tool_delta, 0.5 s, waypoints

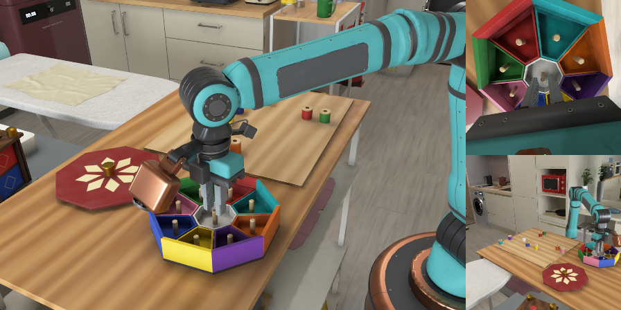R -46 525 686, 0 100 0, 79 0 -62, 20. Base. Camera 579, -1 52 86, 100 2 0

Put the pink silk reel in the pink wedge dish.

R581442460500500500523 B500500500
